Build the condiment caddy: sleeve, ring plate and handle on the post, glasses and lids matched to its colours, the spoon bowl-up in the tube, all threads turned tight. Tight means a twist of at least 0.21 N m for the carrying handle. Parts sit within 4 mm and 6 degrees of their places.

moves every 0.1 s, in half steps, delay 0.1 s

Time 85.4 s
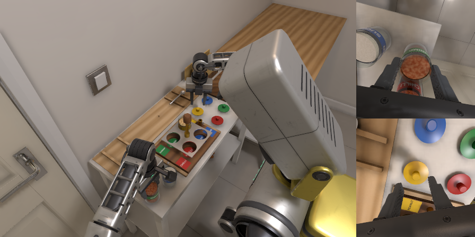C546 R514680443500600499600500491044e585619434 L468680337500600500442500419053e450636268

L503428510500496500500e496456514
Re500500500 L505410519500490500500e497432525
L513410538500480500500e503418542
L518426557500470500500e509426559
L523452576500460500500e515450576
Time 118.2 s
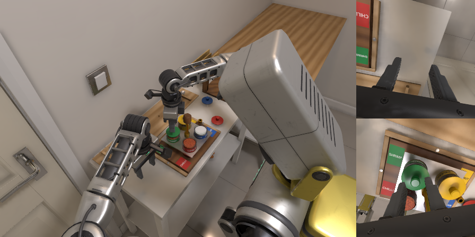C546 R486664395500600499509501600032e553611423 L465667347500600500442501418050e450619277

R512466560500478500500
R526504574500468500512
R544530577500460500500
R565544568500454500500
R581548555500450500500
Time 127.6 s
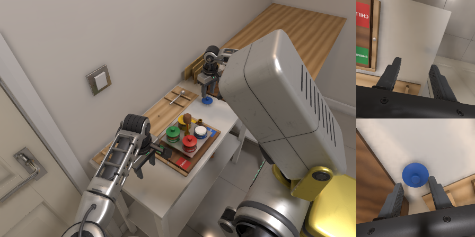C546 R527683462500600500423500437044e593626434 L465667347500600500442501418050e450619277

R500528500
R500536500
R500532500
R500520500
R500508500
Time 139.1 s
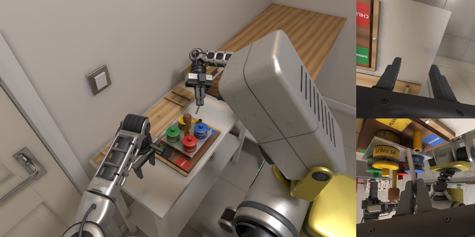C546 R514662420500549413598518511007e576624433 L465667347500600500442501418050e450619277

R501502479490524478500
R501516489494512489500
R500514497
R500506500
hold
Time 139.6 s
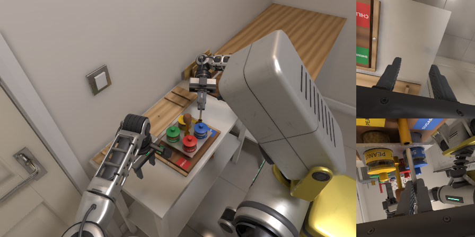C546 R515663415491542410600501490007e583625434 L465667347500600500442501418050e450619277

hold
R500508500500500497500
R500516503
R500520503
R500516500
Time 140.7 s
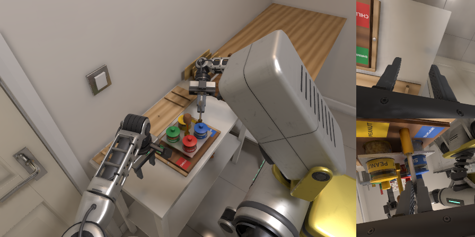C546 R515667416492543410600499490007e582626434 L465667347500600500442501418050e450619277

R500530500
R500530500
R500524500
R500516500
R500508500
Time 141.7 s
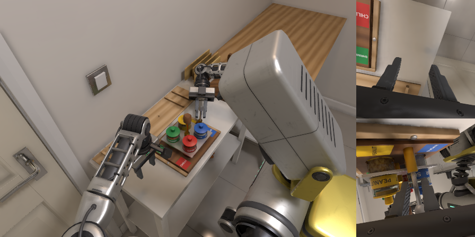C546 R515675416492542410600500491033e580630434 L465667347500600500442501418050e450619277

hold
R501492507
R502478519
R504470530504500499500
R505470535512500498500
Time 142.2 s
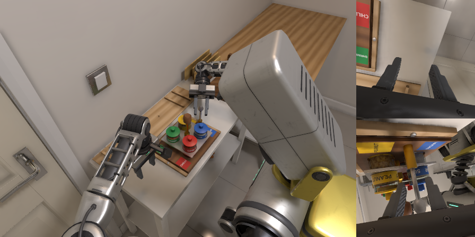C546 R515672418492543410600499490034e580629434 L465667347500600500442501418050e450619277

R510476538524500498500e510466500
R517486540540500496500e521454501
R520494543550500495500
R520496543555500494500
R517496540547500495500
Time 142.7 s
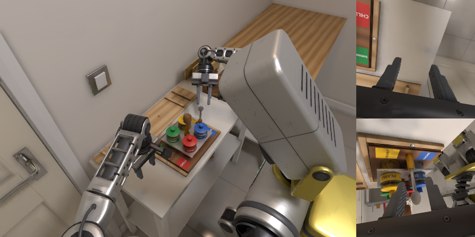C546 R519668429493570429600500490034e584620434 L465667347500600500442501418050e450619277

R511494530535500495500
R507496518522500498500
hold
hold
R500502500
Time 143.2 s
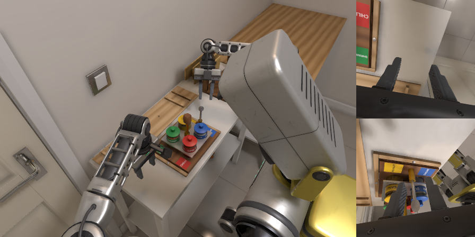C546 R521667435495585447599500490034e589615433 L465667347500600500442501418050e450619277

hold
hold
hold
hold
hold
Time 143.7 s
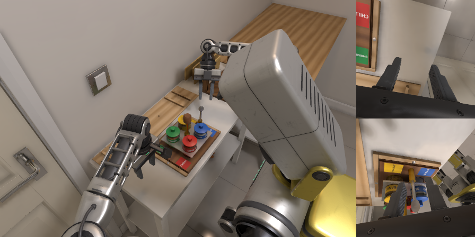C546 R521667435495584447600500490034e589615433 L465667347500600500442501418050e450619277

hold
hold
hold
hold
hold
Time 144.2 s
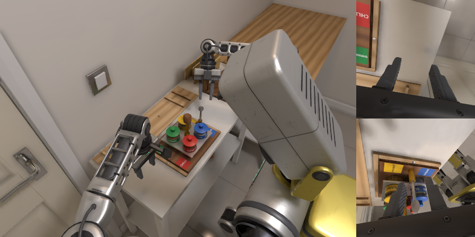C546 R521667435495584447600500490034e589615433 L465667347500600500442501418050e450619277

done
